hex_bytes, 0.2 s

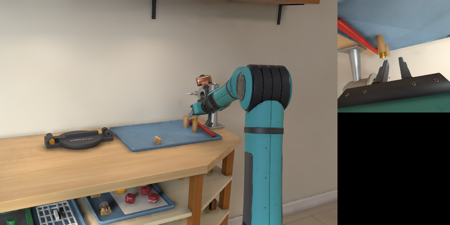R 136 419 1563, -40 52 76, -89 0 -46, 28. Camera 530, 1 26 97, 100 -4 0

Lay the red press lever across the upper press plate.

8425E082B7FA7D780BBFC
